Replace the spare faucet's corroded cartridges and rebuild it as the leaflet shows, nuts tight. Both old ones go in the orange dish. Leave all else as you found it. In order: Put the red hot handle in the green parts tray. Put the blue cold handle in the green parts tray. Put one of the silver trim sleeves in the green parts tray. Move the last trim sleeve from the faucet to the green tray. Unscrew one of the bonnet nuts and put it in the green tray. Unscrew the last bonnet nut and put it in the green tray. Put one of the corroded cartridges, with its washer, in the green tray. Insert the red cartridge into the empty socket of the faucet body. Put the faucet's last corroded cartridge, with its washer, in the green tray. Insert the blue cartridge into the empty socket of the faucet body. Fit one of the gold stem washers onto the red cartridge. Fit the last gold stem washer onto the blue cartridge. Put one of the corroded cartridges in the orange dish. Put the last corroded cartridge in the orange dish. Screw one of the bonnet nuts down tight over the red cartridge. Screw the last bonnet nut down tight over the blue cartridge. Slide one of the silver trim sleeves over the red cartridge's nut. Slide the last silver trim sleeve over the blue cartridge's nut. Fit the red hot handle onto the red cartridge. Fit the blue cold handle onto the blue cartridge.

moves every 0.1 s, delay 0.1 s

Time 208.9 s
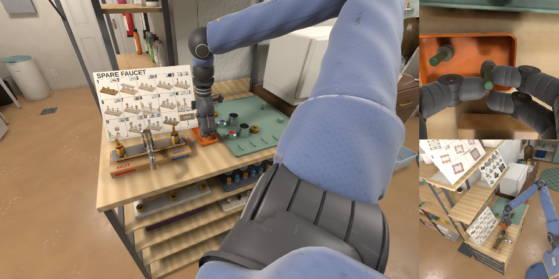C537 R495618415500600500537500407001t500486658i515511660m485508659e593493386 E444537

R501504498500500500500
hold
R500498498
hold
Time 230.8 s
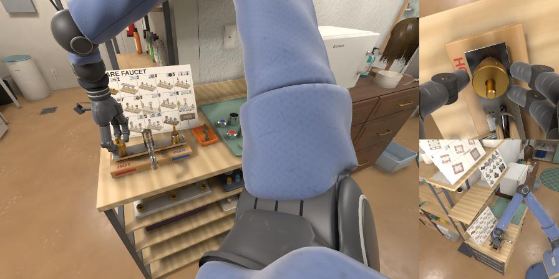C537 R420603379500600500490500600045t500465677i515534678m485533678e518464384 E444537

hold
R501499499500501500500t500505500i500495500m500495500e503510509
R500498498500502500500e505514513
R500499499500503500500t500505500i500495500m500495500e504513512
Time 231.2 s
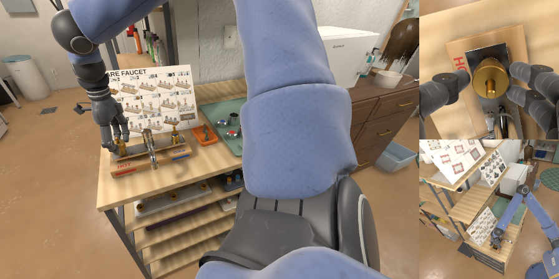C537 R420603379500600500490500599044t500466677i515533678m485533678e519465385 E444537

Rt500505500i500495500m500495500e503511510
R501499498500502500500t500501500i500495500m500495500e503512510
R500498498500504500500i500495500m500495500e504515512
R500499499500513500500t500502499i500498499m500499499e502512509
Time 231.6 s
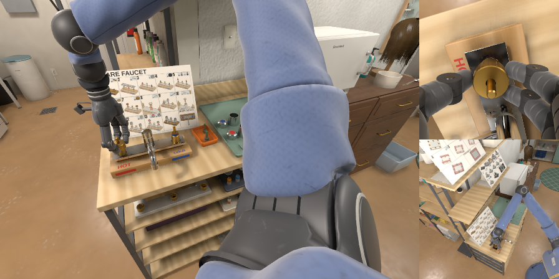C537 R420603379500600500494500600034t500471677i515528679m485527678e520469389 E444537

R500499498500523500500t500508497i500495498m500496498
R500499498500535500500t500514495i500492497m500493497
R499499498500544500500t500517495i500489497m500489497e500511508
R499498499500548500500
